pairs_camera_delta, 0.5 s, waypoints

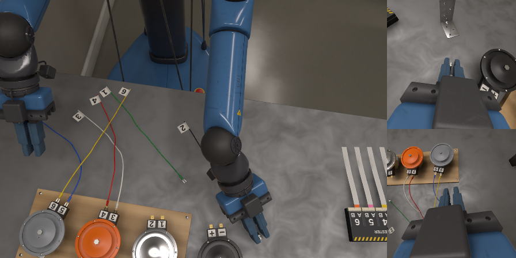R -320 38 689, -2 89 46, -100 -3 1, 12. L 138 220 726, 39 85 36, -86 47 -18, 12. Camera 775, 0 -36 -93

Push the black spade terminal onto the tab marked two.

R: position x=+0 y=+0 z=+0 | L: position x=+0 y=+0 z=+2 grip=-3
